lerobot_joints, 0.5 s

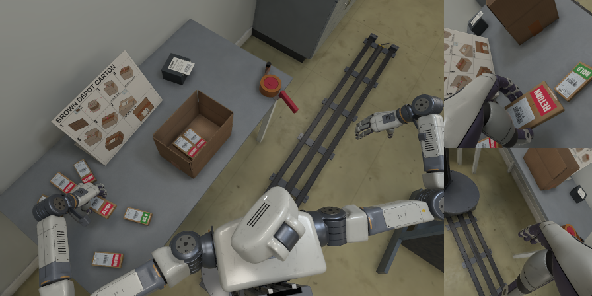R joints 33 95 -19 86 120 -100 -76, 380 -546 234, -4 -17 -98, 23 96 -18, 96, tips 15 -12 123, 21 106 124, 4 107 125, -12 107 122, -28 104 102. L joints 67 116 -72 105 122 -65 -53, 317 554 152, -9 9 -99, -79 60 13, 56, tips 15 -10 124, 23 -81 125, 6 -81 125, -10 -42 56, -22 -41 51. Torso joints 609. Base. Camera 8 160 1227, 39 -10 -92, -17 -98 3
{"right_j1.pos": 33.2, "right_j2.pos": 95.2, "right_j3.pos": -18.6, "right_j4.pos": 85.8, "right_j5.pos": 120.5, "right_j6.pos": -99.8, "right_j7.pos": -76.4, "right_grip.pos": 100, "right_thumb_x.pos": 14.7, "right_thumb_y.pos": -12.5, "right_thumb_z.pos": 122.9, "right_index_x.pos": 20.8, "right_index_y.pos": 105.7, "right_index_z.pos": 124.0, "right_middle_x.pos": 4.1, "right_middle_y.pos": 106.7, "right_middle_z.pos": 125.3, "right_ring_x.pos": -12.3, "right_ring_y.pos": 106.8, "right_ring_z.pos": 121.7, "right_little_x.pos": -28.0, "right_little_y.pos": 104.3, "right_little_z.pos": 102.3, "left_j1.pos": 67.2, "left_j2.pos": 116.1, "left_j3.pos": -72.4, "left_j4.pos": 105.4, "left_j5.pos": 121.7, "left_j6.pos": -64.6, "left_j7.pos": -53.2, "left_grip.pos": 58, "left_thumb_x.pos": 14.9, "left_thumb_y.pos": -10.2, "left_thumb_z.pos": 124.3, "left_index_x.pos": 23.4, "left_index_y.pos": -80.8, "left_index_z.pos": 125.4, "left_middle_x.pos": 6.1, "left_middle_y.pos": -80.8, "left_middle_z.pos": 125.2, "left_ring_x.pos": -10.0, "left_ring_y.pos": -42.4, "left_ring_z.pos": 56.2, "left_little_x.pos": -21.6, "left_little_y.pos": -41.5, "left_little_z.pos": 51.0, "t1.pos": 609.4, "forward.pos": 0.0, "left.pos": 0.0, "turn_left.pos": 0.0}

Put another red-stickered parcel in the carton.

{"right_j1.pos": 33.2, "right_j2.pos": 95.1, "right_j3.pos": -18.6, "right_j4.pos": 85.7, "right_j5.pos": 120.4, "right_j6.pos": -99.9, "right_j7.pos": -76.4, "right_grip.pos": 100, "right_thumb_x.pos": 14.7, "right_thumb_y.pos": -12.6, "right_thumb_z.pos": 123.3, "right_index_x.pos": 20.7, "right_index_y.pos": 106.1, "right_index_z.pos": 124.6, "right_middle_x.pos": 4.0, "right_middle_y.pos": 107.0, "right_middle_z.pos": 125.3, "right_ring_x.pos": -12.3, "right_ring_y.pos": 106.8, "right_ring_z.pos": 121.7, "right_little_x.pos": -28.6, "right_little_y.pos": 104.2, "right_little_z.pos": 102.5, "left_j1.pos": 63.3, "left_j2.pos": 102.2, "left_j3.pos": -49.4, "left_j4.pos": 116.7, "left_j5.pos": 111.3, "left_j6.pos": -75.2, "left_j7.pos": -22.9, "left_grip.pos": 42, "left_thumb_x.pos": 15.8, "left_thumb_y.pos": -26.0, "left_thumb_z.pos": 122.6, "left_index_x.pos": 22.8, "left_index_y.pos": -72.7, "left_index_z.pos": 124.7, "left_middle_x.pos": 6.0, "left_middle_y.pos": -73.7, "left_middle_z.pos": 124.1, "left_ring_x.pos": -10.4, "left_ring_y.pos": -42.0, "left_ring_z.pos": 56.7, "left_little_x.pos": -21.0, "left_little_y.pos": -40.6, "left_little_z.pos": 51.7, "t1.pos": 609.4, "forward.pos": 0.0, "left.pos": 0.0, "turn_left.pos": 0.0}
